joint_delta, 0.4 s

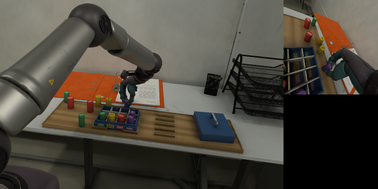R joints 23 68 -15 51 -122 -58 85, 692 -233 63, 0 0 -100, 80 60 0, 19, tips 15 29 124, 23 63 125, 6 63 125, -10 40 66, -22 39 59. Torso joints 626. Base. Camera -205 -222 538, 90 -7 -44, -4 -100 8

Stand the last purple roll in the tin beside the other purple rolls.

R499470498508486484517483t501513496i499493498m500494497r500500495l502501496 B500500500
